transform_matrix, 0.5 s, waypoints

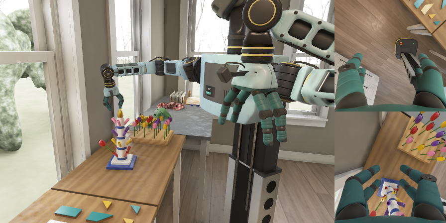R 365 -624 284, -20 -26 -94, -96 23 14, 40, tips 19 -28 131, 19 28 131, -19 28 131, -19 -29 131. L 296 330 450, 0 0 -100, 0 -100 0, 112, tips 19 66 131, 19 -66 131, -19 -66 131, -19 66 131. Base. Camera 654 665 604, -42 -87 -26, -90 44 1
right matrix: -0.177 -0.963 -0.203 0.365 -0.939 0.227 -0.258 -0.624 0.294 0.145 -0.945 0.284; gripper: 0.040; thumb: 0.019 -0.028 0.131; index: 0.019 0.028 0.131; middle: -0.019 0.028 0.131; ring: -0.019 -0.029 0.131
left matrix: 1.000 -0.001 -0.001 0.296 -0.001 -1.000 0.002 0.330 -0.001 -0.002 -1.000 0.450; gripper: 0.112; thumb: 0.019 0.066 0.131; index: 0.019 -0.066 0.131; middle: -0.019 -0.066 0.131; ring: -0.019 0.066 0.131
base: 0.000 0.000 0.000

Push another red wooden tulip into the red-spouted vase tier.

right matrix: -0.176 -0.964 -0.201 0.365 -0.940 0.225 -0.256 -0.624 0.292 0.143 -0.946 0.284; gripper: 0.041; thumb: 0.018 -0.028 0.131; index: 0.019 0.029 0.131; ring: -0.019 -0.028 0.131
left matrix: 1.000 0.000 -0.001 0.295 0.000 -1.000 0.002 0.329 -0.001 -0.002 -1.000 0.450
base: -0.068 -0.083 -0.139
